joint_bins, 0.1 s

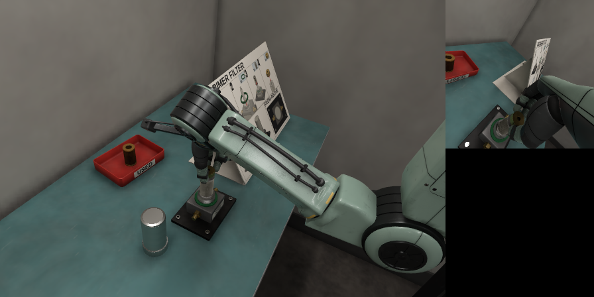R joints 8 -1 113 -39 -106 73, 448 -172 148, -1 0 -100, -7 -100 0, 27, tips 20 32 149, 31 78 150, 7 78 150, -14 51 68. Torso joints 825. Camera 326 337 636, 14 -77 -63, -96 -25 9

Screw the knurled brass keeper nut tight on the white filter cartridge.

133 119 137 137 147 102 82 128 126 128 128 130 128 128 129 128 128 127 131 128
